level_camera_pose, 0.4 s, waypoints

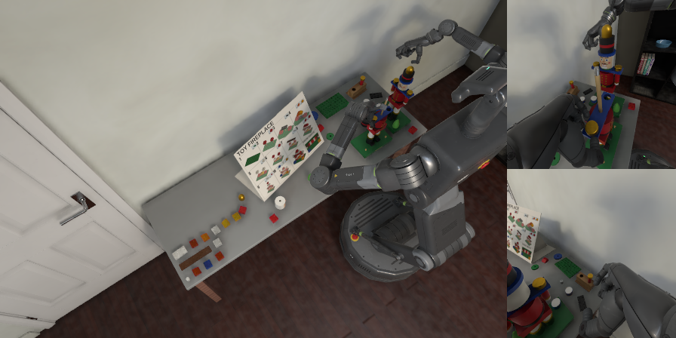R 613 1426 1269, -27 86 -43, -84 0 54, 29, tips 16 17 107, 16 77 108, 6 43 74, -10 40 66, -21 39 59. L 426 1440 960, 45 89 -13, -17 -5 -98, 24, tips 16 -20 106, 16 -74 108, 6 -44 74, -10 -40 66, -22 -39 60. Base. Camera 1684, -7 89 45, 100 8 0
R653856567473586457416500554029t500500500i500500500m500500500r500500500l500500500 L606860490545589487483495402024t500500500i500500500m500500500r500500500l500500500 B500500500

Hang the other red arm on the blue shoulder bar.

R643866573467586462425500566026t500503499i500498499r500500499l500500499 L597856483545588487482495402024
